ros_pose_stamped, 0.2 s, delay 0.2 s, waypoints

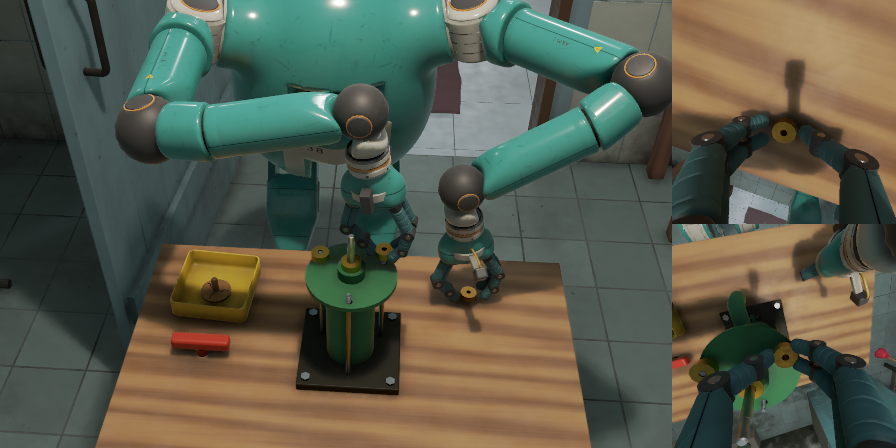R 479 59 211, 4 15 -99, 25 96 15, 16, tips 0 -17 145, 12 15 146, -12 16 146. L 392 216 20, -3 14 -99, 13 -98 -15, 32, tips 0 25 145, 12 -24 147, -12 -24 146. Base. Camera 1347 -26 1049, -74 1 -67, 3 100 -1
right_pose: {position: {x: 0.4794, y: 0.0591, z: 0.2114}, orientation: {x: 0.128, y: 0.989, z: 0.077, w: 0.009}}
right_gripper: {position: 0.0157}
right_thumb: {thumb_x: 0.0000, thumb_y: -0.0173, thumb_z: 0.1447}
right_index: {index_x: 0.0115, index_y: 0.0150, index_z: 0.1458}
right_middle: {middle_x: -0.0115, middle_y: 0.0162, middle_z: 0.1460}
left_pose: {position: {x: 0.3916, y: 0.2162, z: 0.0203}, orientation: {x: -0.995, y: -0.065, z: 0.010, w: 0.073}}
left_gripper: {position: 0.0323}
left_thumb: {thumb_x: 0.0000, thumb_y: 0.0251, thumb_z: 0.1452}
left_index: {index_x: 0.0115, index_y: -0.0245, index_z: 0.1466}
left_middle: {middle_x: -0.0115, middle_y: -0.0242, middle_z: 0.1464}
base: {forward: 0.0000, left: 0.0000, turn_left: 0.000}

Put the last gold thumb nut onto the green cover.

right_pose: {position: {x: 0.4797, y: 0.0588, z: 0.2126}, orientation: {x: 0.128, y: 0.989, z: 0.077, w: 0.010}}
right_gripper: {position: 0.0000}
right_thumb: {thumb_x: 0.0000, thumb_y: -0.0033, thumb_z: 0.1387}
right_index: {index_x: 0.0115, index_y: 0.0052, index_z: 0.1420}
right_middle: {middle_x: -0.0115, middle_y: 0.0023, middle_z: 0.1404}
left_pose: {position: {x: 0.3912, y: 0.2165, z: 0.0198}, orientation: {x: -0.995, y: -0.059, z: 0.011, w: 0.074}}
left_gripper: {position: 0.0221}
left_thumb: {thumb_x: 0.0000, thumb_y: 0.0190, thumb_z: 0.1458}
left_index: {index_x: 0.0115, index_y: -0.0194, index_z: 0.1466}
left_middle: {middle_x: -0.0115, middle_y: -0.0192, middle_z: 0.1464}
base: {forward: 0.0000, left: -0.0002, turn_left: 0.000}
